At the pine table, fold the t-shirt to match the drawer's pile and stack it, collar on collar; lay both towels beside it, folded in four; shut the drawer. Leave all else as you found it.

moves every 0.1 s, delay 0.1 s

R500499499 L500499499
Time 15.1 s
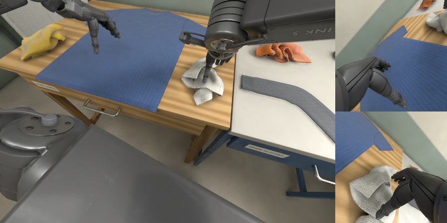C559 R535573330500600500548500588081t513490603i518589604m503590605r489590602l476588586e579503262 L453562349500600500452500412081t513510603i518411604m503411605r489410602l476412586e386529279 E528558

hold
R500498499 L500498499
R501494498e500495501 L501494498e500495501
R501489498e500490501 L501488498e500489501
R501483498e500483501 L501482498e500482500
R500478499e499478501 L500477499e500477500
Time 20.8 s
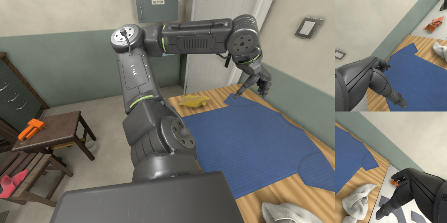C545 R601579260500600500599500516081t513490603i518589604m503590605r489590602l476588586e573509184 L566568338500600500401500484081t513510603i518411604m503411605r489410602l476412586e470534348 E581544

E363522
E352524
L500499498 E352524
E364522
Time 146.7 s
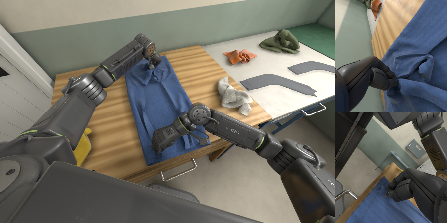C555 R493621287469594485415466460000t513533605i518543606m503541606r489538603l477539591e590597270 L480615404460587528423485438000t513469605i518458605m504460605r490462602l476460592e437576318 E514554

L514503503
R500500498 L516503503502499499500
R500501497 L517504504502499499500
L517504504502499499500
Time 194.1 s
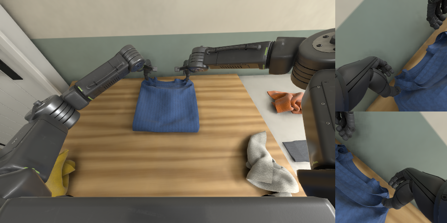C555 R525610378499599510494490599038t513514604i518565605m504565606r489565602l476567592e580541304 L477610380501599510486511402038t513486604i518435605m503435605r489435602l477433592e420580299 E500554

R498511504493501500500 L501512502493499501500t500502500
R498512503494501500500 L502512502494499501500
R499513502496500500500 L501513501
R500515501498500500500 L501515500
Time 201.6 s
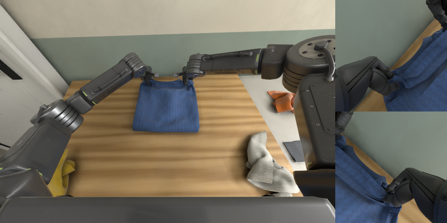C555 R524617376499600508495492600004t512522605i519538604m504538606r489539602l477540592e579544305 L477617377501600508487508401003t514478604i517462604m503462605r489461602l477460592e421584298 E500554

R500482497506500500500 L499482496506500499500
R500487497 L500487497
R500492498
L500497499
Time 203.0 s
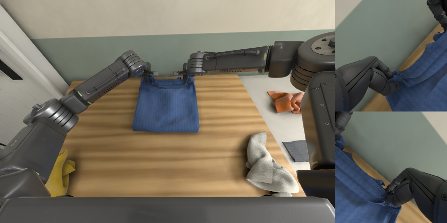C555 R524611376499599514495486599004t512522605i519538604m504538606r489539602l477540592e581542303 L477611377502599514488514402003t514478604i517462604m503462605r489461602l477460592e418582297 E500554

R502512480514500501500 L499511480514500499500
R501512479514500501500 L499512479514500498500
R500512485511500501500 L500512485510500498500
R500513493 L501513493
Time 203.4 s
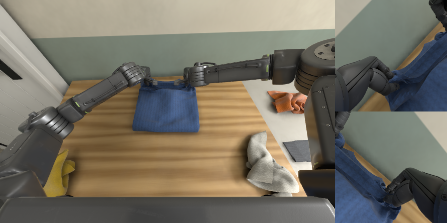C555 R525614372499597526495474596004t512522605i519538604m504539606r489539602l477540592e585545302 L477614372503596526488526404003t514478604i517462604m503462605r489461602l477460592e413587292 E500554

R500513499t501514496 L500513499502500500500
R501513501 L500513501
R500509501 L500509501
hold
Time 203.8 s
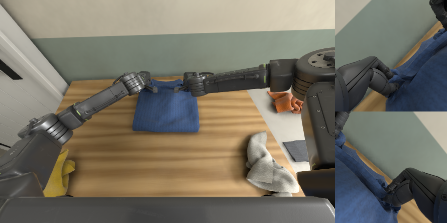C555 R524618370499595531495469595004t513522605i519538604m504539606r489539602l477540592e586549302 L477618371504595531488531406003t514477604i517462604m503462605r489461602l477460592e412590290 E500554

hold
hold
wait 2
Rt501514497i498495498m500497498l500501500 Li499505498m501502499l500499500
Rt501509498i500503501m500504499r500506501l500503500 Lt499493499i500498500m500495500r500494501l498494501
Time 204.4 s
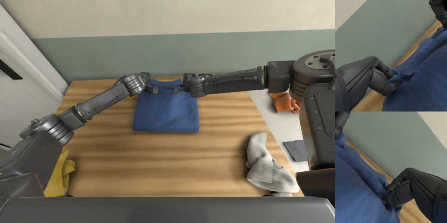C555 R524620371499595531495469595004t513522605i519538604m504539606r489539602l477540592e586550303 L477620372504595531488531406003t514477604i517462604m503462605r489461602l477460592e412591290 E500554

Rt500503499i500512502m500514500r500514501l498514501 Lt499499500i501487502m500486501r499485502l498486501
Rt500498500i500517501m500517500r499519501l498518501 Lt499502500i501481501m500484500r499481501l499483500
Ri500518500m500513499r500513500l500515500 Li500483500m501487499r500487500
Rt500496501i499514498m500508500r501507499l501508499 Li500488499m501491500r501493499l501494499
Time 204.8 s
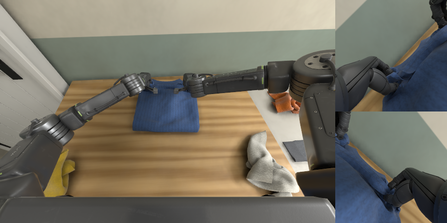C555 R524620371499595531495469595015t513523604i518549607m503553606r489554603l475554593e586550303 L477620372504595530488531406016t513477604i518449606m503448605r488446603l476446593e412591290 E500554

Rt500497500i500506499l501504499 Li500495500m500495500l501496499
Rt499497500 Lt499502500i500499500
Rt499497500r500501500 Lt499502501
hold
Rt499497501
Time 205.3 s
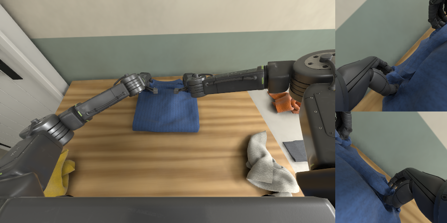C555 R524620371499595531495469595024t513521604i518558605m503558606r490558602l476560592e586550303 L477620372504595530488531406025t513479604i518442605m503442605r489442602l477440592e412591289 E500554

hold
R501498498 L500498499
R501493497e499492500 L500493498
R501488496e501490499 L500487496
R500484495 L500483495t500501500
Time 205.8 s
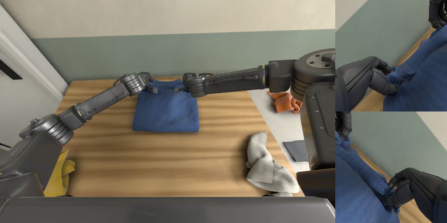C555 R525619370499595531495469595026t512520605i518558605m503558606r490558602l476560592e586549302 L477619371504595531488531406025t512480605i518442605m503442605r489442602l477440591e412591289 E500554

R500482495 L500482495
R500481495t500501500 L500482495t500499500
R500483497498498500500 L501483497499500500500
R500486502495495499500t501502499 L502486502495500501500
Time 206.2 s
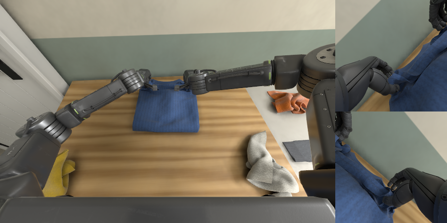C555 R525613369499595531495469595026t512519605i518558605m503558606r490558602l476560592e587546302 L477613370504595531488531406025t512480605i518442605m503442605r489442602l477440591e411589290 E500554

R501490507491491498500 L502489507491500501500
R501492510488488497500t500501500 L503492511488500501500
R501493511487487497500 L503493512487500501500
R500492512487486498500 L503493513487500502500
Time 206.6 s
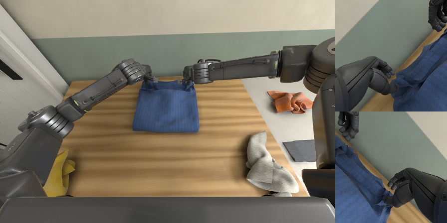C555 R525611371499598521485479597025t513521604i518558605m503558606r490558602l476560592e587541301 L478610372503598521488521403025t512479605i518442605m503442605r489442602l477440591e414586293 E500554

R500492512487486498500e489491503 L503492512487500502500e519480518
R500491512487487498500e488496505 L503493512487500502500e518475519
R500492511488488498500e488500505 L503494511488500502500e516474517
R500494507492491499500e490502505 L502495507492500501500
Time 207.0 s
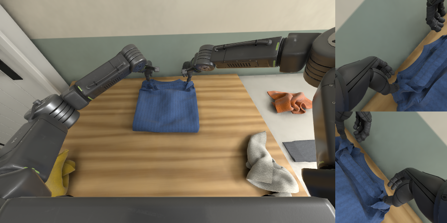C555 R525609375499600505470495595025t512521605i518558605m503558606r490558602l476560592e584537302 L479609376501600506488506401025t512479605i518442605m503442605r489442602l477440591e419580299 E500554

hold
R499498499
hold
L500499499
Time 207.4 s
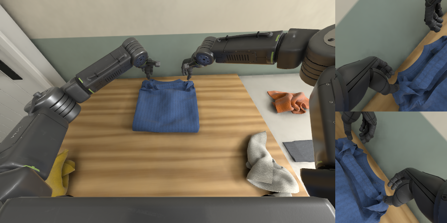C555 R525608376500600500464500593025t512521605i518558605m503558606r490558602l476560592e582537302 L479608377500600500488500401025t512479605i518442605m503442605r489442602l477440591e422575302 E500554

hold
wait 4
R499501500500502500500t500498500i500502500m500503500r500502500l500502500 L500501500499500500500t500503500i500498500m500498500r500497500l500497500
R498503501499505499500t500492500i500508500m500508500r500508500l500508500 L500502501498499500500t500508500i500492500m500492500r500492500l500492500e503494503
R497504501498506499500t500487500i500513501m500513500r500513500l500513500 L500503502t500514500i500487500m500487500r500487500l500487500e503492504
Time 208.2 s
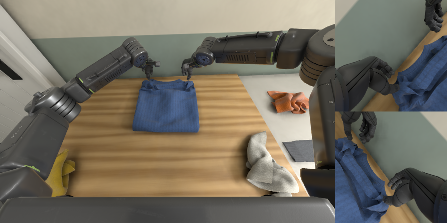C555 R525608376500600500465500594027t512520605i518559605m503559606r490559602l476561592e582537302 L479608378500600500488500401027t512480605i518441605m503441605r489440602l477439592e422575302 E500554

R496504501498507499500t500485500i500515500m500515500r500515500l501515499 L500503503498499500500t500515500i500485500m500485500r500485500l500486499e503492503
R496504501498507500500 L500504503498499500500e505495503
R497504501499507500500 L500504502498499500500
R497504501498506500500l500501500 L500504503
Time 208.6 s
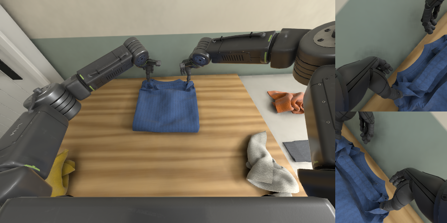C555 R524609377500600497472503596057t512505605i518575605m503575606r490575602l477577591e579537304 L479609379500600497489497401058t512495605i518425605m503425605r489425602l476424591e423573303 E500554

R497504501498506499500 L500504503498499500500
R497504501498506499500 L500504503
R497504502498507499500 L500504502498499500500
R496504501498507500500 L500504502498499500500
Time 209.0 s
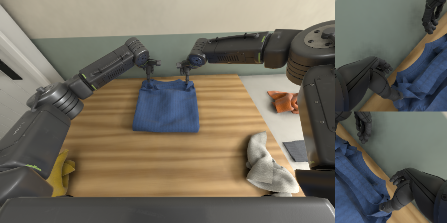C555 R523611378501600495479505598060t512503605i518576605m503576606r490576602l477577591e576538305 L479611380500600495490495401060t512497605i518424605m503424605r489424602l477423591e424573303 E500554

R497505501499506500500 L500505502
R498508500499504500500 L500508501499499501500
R499512499 L500511500
R500514499 L500514499
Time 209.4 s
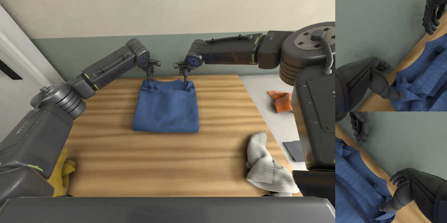C555 R522613378501600493485507599060t512503605i518576605m503576606r490576602l477577591e573539306 L479613381499600493491493401060t512497605i518424605m503424605r489424602l477423591e426573304 E500554

R500515499 L500515498500500500500
R500516498 L500516498
R500516498 L500516498
R500514497 L500514498
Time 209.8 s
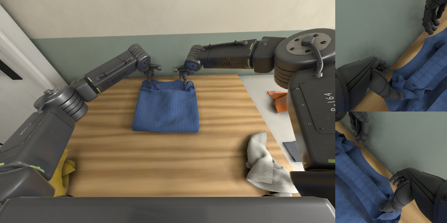C555 R522619378501600493486507599060t512503605i518576605m503576606r490576602l477577591e572542306 L479618381499600493491493401060t512497605i518424605m503424605r489424602l477423591e427575303 E500554

R500511497e500512501 L500511497
R501509497e501512501 L500509496
R501509497t500499499 L500508496
R501506498 L500506497t501500499
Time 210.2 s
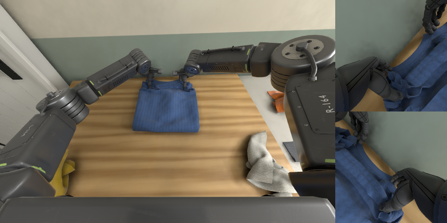C555 R522622378501600493486507599059t513504605i518576605m503576606r490576602l477577591e572545307 L479622380499600493491493401059t512496605i518424605m503424605r489424602l477423591e427577303 E500554

Lt501501499
hold
Lt501502500
Rt499499501 Lt501502500
hold
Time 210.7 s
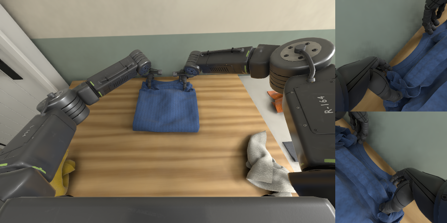C555 R522623378501600493486507599060t513503604i518576605m503576606r490576602l477577591e573547307 L479623380499600493491493401059t512496604i518424605m503424605r489424602l477423591e427578303 E500554

Lt501503501
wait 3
R501504499498500499500t499504500i500494500m500495500r500495500l500495501 L500503500497500500500t501497500i500505500m500505500r500504500l500508501
R501504499495500499500 L500504500494500500500
R501504499494500499500t500504500i500494500m500495500r500495500l500495500 L500504499494500500500i500505500m500505500r500505500l500508501
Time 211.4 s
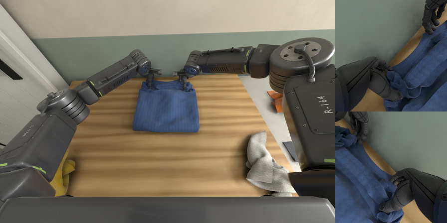C555 R522623378501600492486508599058t513504605i518575605m503575606r490575602l477576591e572547307 L479623380499600492491492401058t512496605i518425605m503425605r489425602l477425591e427578303 E500554

R501504498t499505500i500494500m500495500r500495500l500499499 L500503498496500501500t500496500i500505500m500505500r500505500l500506500
R500504497497500499500m500495500r500495500l499501499 Lt500496500i500505500m500505500r500505500l500505500
Rt499505500i500494500m500495500r500495500l499502498 L500503497498500501500t500495500i500505500m500505500r500505500l500505500
R501504497498500500500t500505500i500495500m500495500r500495500 L500503497i500505500m500505500r500505500l500505500
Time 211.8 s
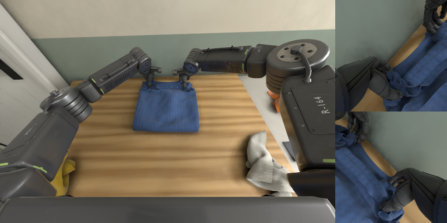C555 R522623378502599487486513598050t513506604i518569605m503569605r490568602l478568593e571548308 L479623380499599487491486401050t512494604i518430605m503432605r489431602l477435592e429577304 E500554

R501504497498500500500t500505500i500495500m500495500r500495500 L500503497498500500500t501495500i500505500m500505500r500505500l500505500
R501504496497500500500t500505500i500495500m500495500r500495500l500498499 L500503497498500500500t501495500i500505500m500505500r500505500l500505500
R501504496t500506500i500495500m500495500r500495500l500495500 L500503497498500500500t501495500i500505500m500505500r500506500l500505500
R501504496497500499500m500495500r500495500l500494500 L499503496498500500500t501494500i500505500m500505500r500506500l500505500
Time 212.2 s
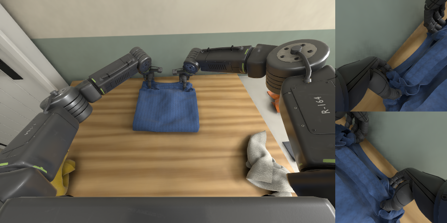C555 R522623377502599485486515598042t513509604i518564605m503563605r490562602l477570591e571548308 L479623379499599485491485402043t512491604i518434605m503437605r489437602l476441592e429577304 E500554

R501504496t499505500i500496500m500495500r500495500l500494500 L499503496498500500500m500505500r500506500l501505500
Rt499505500m500495500r500495500l500494500 L499503496497500501500t501494500i500504500m500506500r500506500l501505500
R501503496498500500500t499505500i500497501m500495500r500495500l500494500 Lt500494500i500504500m500506499r500506500l500505500
R501503496498500500500t500506500i500497501m500495500r500495500l500495500 L500503497t500494500i500504500m500506499r500506500l500505500
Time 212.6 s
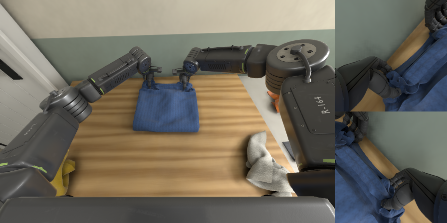C555 R522623376502599483487517598034t513512604i518559605m504558605r490556602l477562591e571548308 L479623379499599483491483402036t512488604i518438605m503442606r489444603l477447592e429577304 E500554

R501503496498500499500i500496501m500495500r500495500l500495500 L500503497498500500500t500493500i500504500m500506499r500506500l500505500
R501504496498500499500t500506500i500495500m500495500r500495500l500495500 L499503496i500504500r500506500l500505500
R501504496498500499500t500506500i500494500m500494500r500495500l500495500 L499503496498499500500t500492500i500504500m500505500r500506499l500505500
R501504496497500500500t499507500i500494500m500494500r500494500l500495500 L499503496498499500500t500497500i500504500m500505500r500507499l500505500e500497501
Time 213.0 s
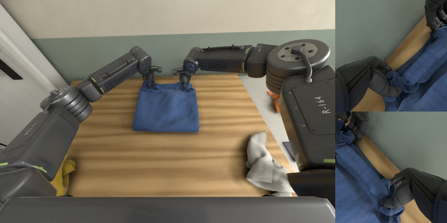C555 R522623375502598482487518597027t513515605i518555606m504552606r490550602l477556592e571548308 L479623378499598481491481402029t512486605i517442605m503446605r489451603l477453592e430576304 E500554

Rt499507500i500494500m500494500r500494500l500495500 L499503497497500501500i500504500m500506499r500507499l500505500e502494502
R501504496t499505499i500493499m500493499r500494500l500495500 L499503497i500505500m500506499l500504500e500492502
R501504496498499499500t499503499i500493499m500493499r500494499l500495500 L499503497498500501500i500505500m500506499r501506500e500493502
R501503496i500493499m500493499r500494499l500495500 L499503496498500500500i500505500m500505500
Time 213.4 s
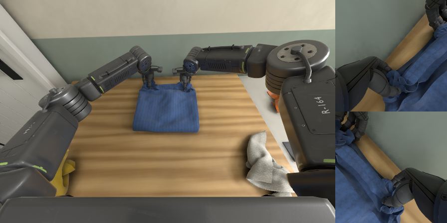C555 R522623375502598480487520597019t513517605i518550606m503547606r489544603l476550592e571548308 L479623377498598479491479403026t512487605i517445605m503451605r489458602l476459592e429575305 E500554

R500503496498500499500i499494500m500493499l501495500 L499503496498500500500i500505500m500506500
R500503496498500500500i499494499m500494499l501495500 L499503496498500500500i500505500m500506500r500502499
R500503495498500500500i500493499l501495500 L499503496i500506500m500507499
R501503495498500500500t500508499i500497499m500497498l500495500 L499503496498500500500i500506500m501507499
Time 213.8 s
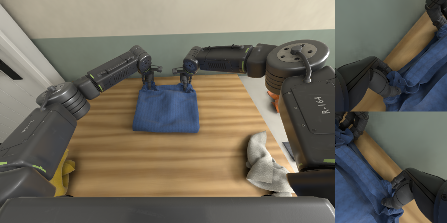C555 R522623374503597478487523597016t513514605i518544606m503542606r489539602l477544592e571548308 L479623376498597477491477403022t512488605i517450606m503455606r490461603l477460592e429573305 E500554

Rt500514498i500495498m501496498 L499503496i500507500e501496502
R501502496498500500500t500519497i499493497m501494497 L499502496498500500500i500507499e501495502
R501502496t500519497 L499502496498500501500i500507498e501494502
Rt500519497i499494498 Lt501486499i500504499m500503498e502496502
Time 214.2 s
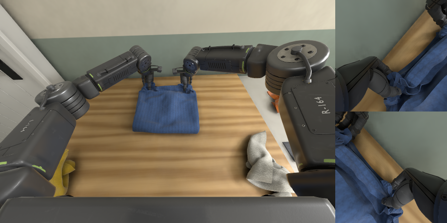C555 R523623373503597476487524596011t513516605i518540605m503540606r489539602l476540592e571548308 L479623375498597476491476403019t512489605i518455606m504459607r489462602l477460592e429573305 E500554

R500502497499500499500 Lt501481497i500505498m500504497
Lt501477496i499506497m500505497
Rt500518496i499493497 Lt501479496i499507497
hold
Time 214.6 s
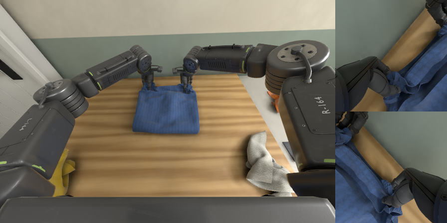C555 R523623372503597474487526596010t514518605i518541605m503540606r489539602l476540592e571548308 L479623375497597474491474404012t512484605i518458605m503460606r489462602l477460592e429571306 E500554

hold
hold
R500497498504500501500 L499496499504499499500t502481496
R500490498508500501500 L499490498507499499500
R500485497510500502500 L499485497510500499500
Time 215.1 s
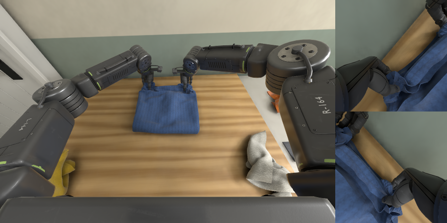C555 R523623372503597476487524596010t514518605i517541605m503540606r489539602l476540592e571548308 L479622375498597476491476403010t512482605i518458605m503460606r489461602l477460592e428571305 E500554

R500482497511500502500 L499482497511500499500i499507498
R500480497511500502500e511484495 L500480497512500499500
R501480497512500502500e510483495 L500480497512500499500
R501480497512500502500 L500480497512500499500t501484496m501506497
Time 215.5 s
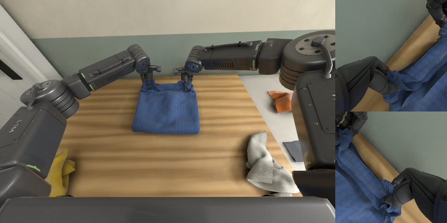C555 R523618372502599487487513598008t513520605i517541605m503540606r489539602l477540592e576543305 L479618374499599486491486401008t512479605i517459605m503459606r489461602l477460592e423570303 E500554

R501481497511500502500 L500481497511500499500
R500486497507500501500 L500486498i500507497
R500492498
hold
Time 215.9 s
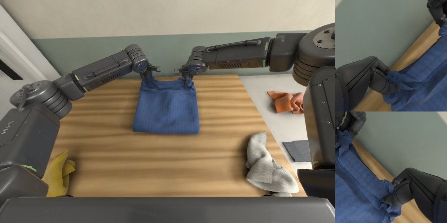C555 R523612372500600499487501599008t513520605i517541605m503540606r489539602l477540592e579538304 L479612374500600499491499400007t512479605i518459605m502459606r489461602l477460592e418570302 E500554

L500499499501500500500
hold
hold
hold
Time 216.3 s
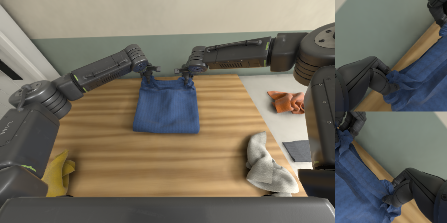C555 R523612372500600500486500599008t513520605i517541605m503540606r489539602l477540592e580538303 L479612374500600500491500400007t512479605i518459605m502459606r489461602l477460592e418569302 E500554

hold
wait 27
R500490491503500500500 L499490492502500500500
R500481484505500501500 L499481484505500499500
R500473478507500501500 L499473478507500499500e483487495
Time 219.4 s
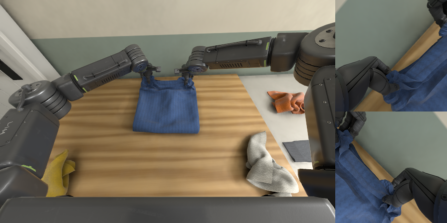C555 R523611371500600500486500599008t513520605i517541605m503540606r489539602l477540592e580537303 L479611374500600500491500400007t512479605i518459605m502459606r489461602l477460592e417569301 E500554

R500471475508500501500 L499471475508500499500e480480494
R500471475508500501500 L499471475507500500500e482475495
R500472475507500501500 L499472475507500500500e484473495
R500471475507500501500 L500472475507500499500e485474494
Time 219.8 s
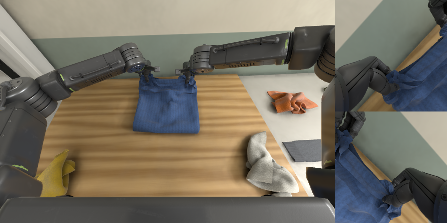C555 R523602365499600509487491599008t513520605i517541605m503540606r489539602l477540592e586532299 L478602367501600509491509401007t512479605i518459605m502459606r489461602l477460592e411564300 E500554

R500472476507500501500 L499473476507500499500e487475494
R500480483 L499480483e492482496
R500489490 L500489490e496490498
Le500496500
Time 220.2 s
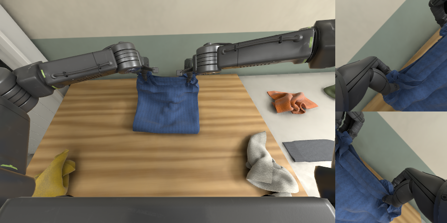C555 R522594358498599517487483598008t513520605i517541605m503540606r489539602l477540592e591528296 L478594360502599517491517402007t512479605i519459605m502459606r489461602l477460592e406556298 E500554

hold
hold
hold
hold
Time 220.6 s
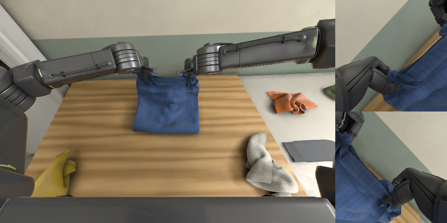C555 R522593357498598517487483598008t513520605i517541605m503540606r489539602l477540592e591528295 L478593359502599517491517402007t512478605i519459605m502459606r489461602l477460592e406555297 E500554

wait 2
E502499
E514498
E538496
E569493
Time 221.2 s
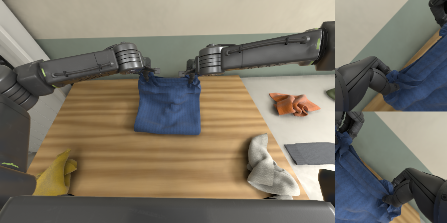C555 R526594356498598517490483598008t513520605i517541605m503540606r489539602l477540592e593528292 L482594360502599517488517402007t512478605i519459605m502459606r489461602l477460592e408556300 E502554

E600490
E626487
E645485
L499499499 E655484
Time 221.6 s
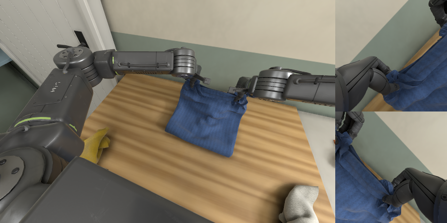C552 R578595333506598516532483593008t513520605i517541605m503540606r489539602l477540592e611529246 L540595355509599514448517417007t512478605i519459605m502459606r489461602l477460592e447556332 E527552

E655484
E646485
E629487
E603489
